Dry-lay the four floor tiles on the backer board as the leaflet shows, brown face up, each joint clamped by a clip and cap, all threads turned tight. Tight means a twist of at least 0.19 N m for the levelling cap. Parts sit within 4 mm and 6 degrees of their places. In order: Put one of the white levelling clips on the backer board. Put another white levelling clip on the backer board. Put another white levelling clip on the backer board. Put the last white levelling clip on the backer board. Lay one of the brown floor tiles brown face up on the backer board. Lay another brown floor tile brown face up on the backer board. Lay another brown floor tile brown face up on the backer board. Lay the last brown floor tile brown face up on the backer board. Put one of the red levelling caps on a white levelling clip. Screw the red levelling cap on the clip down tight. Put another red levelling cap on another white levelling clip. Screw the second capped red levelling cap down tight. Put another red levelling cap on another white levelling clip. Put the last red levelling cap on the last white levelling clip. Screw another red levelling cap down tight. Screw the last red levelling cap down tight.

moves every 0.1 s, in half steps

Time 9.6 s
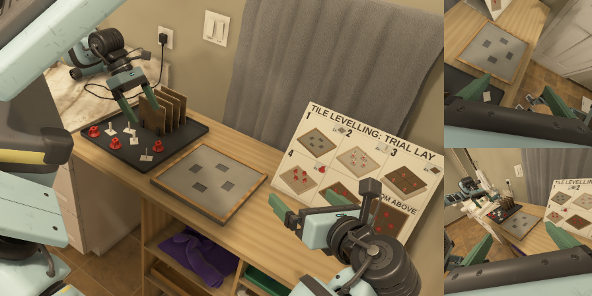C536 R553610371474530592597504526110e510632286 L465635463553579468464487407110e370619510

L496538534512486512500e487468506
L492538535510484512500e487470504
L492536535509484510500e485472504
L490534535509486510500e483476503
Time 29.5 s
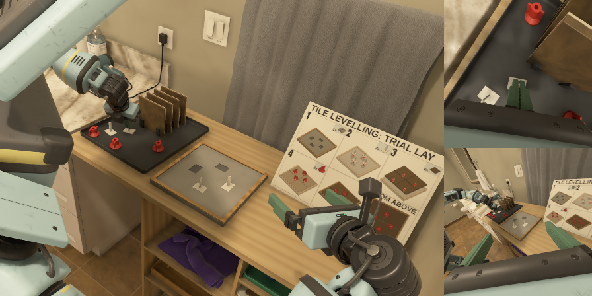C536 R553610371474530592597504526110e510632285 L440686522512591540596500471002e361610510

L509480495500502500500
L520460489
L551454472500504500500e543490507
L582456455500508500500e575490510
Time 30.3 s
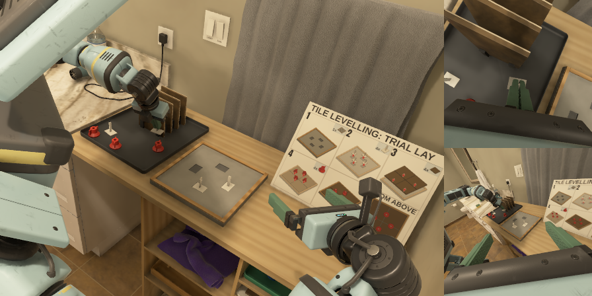C536 R553610371474530592597504526110e510633286 L470672506516591539592501461001e387609511

L605486440500512500500e605498477
L605490438500512498500e602498470
L605492440500512498500e602500462
L605496440500512500500e599504455
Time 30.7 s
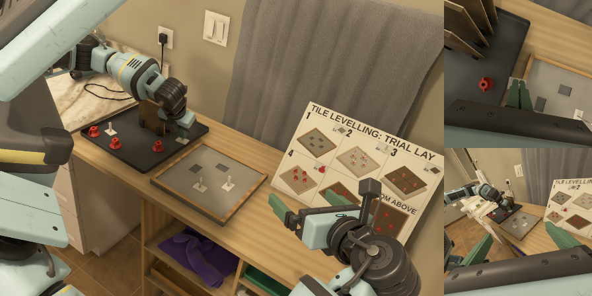C536 R553610371474530592597504526110e510633286 L494670492520591537588501453001e410609505

L605496442500512500500e596504447
L605504440500512500500e591506440
L605512440500510498500
L596520445500510498500
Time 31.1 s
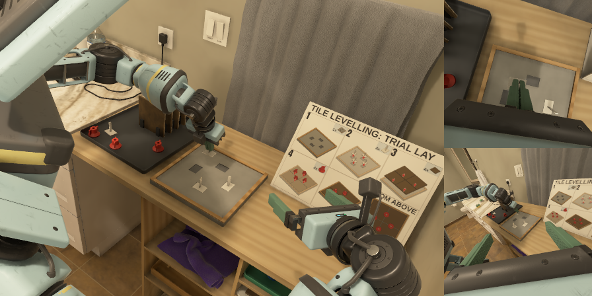C536 R553610371474530592597504526110e510633286 L517671480522591536584501446001e431611491

L569526461
L542530477500504498500
L518520491
L504508499
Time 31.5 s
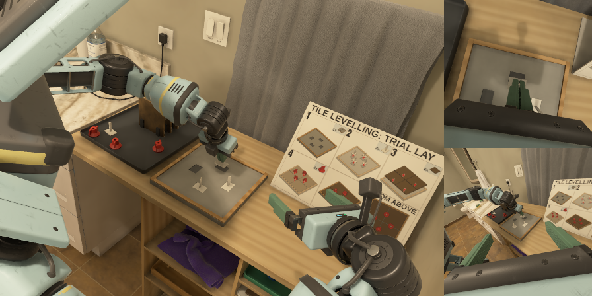C536 R553610371474530592597504526110e510633286 L525676475524591535582500443001e440614482

hold
hold
L506518511488502500500
L513534520476502500500
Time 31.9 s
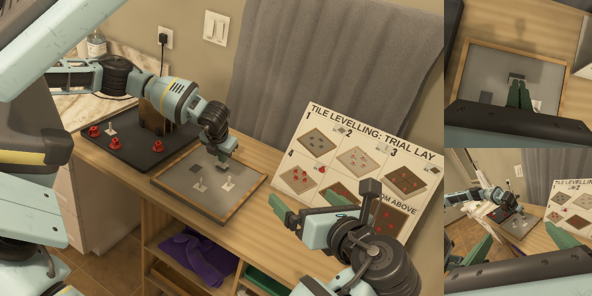C536 R553610370474530592597504526110e510633285 L526679476524593529582497443001e440615482

L509532518482500501500
L503520507
L500510500
L498508502
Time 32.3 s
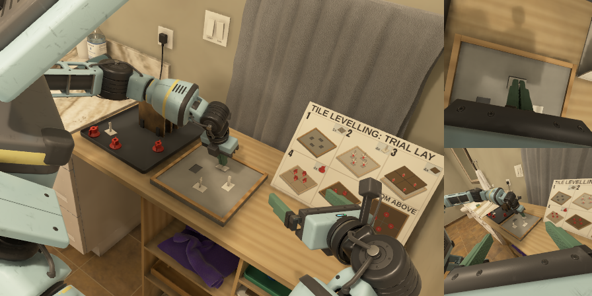C536 R553610371474530592597504526110e510633286 L527683478524594524582494443001e439618482

L499504504
L499504506502500500500
L499506504512500500500
L500506498522500500500
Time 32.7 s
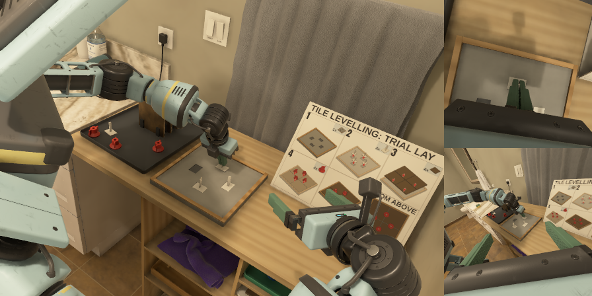C536 R553610371474530592597504526110e510633286 L527683478524592530582497443001e439618481

L500506498518500501500
hold
hold
L500504502500500500521
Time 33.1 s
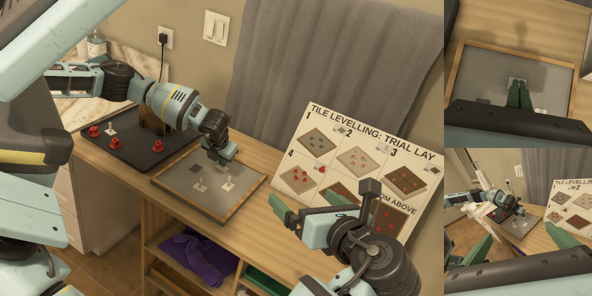C536 R553610371474530592597504526110e510633286 L527683478524591535582500443003e441618480

hold
L500500500
hold
L500496498
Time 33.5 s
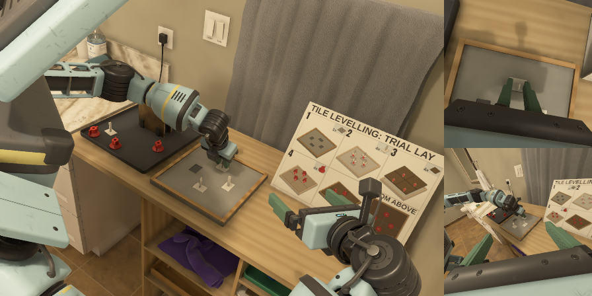C536 R553610371474530592597504526110e510633286 L527684478524591535582500443023e441618480

L498482498498502500500
L497458493498508500518
L497426493500524500500
L500402490502540500500
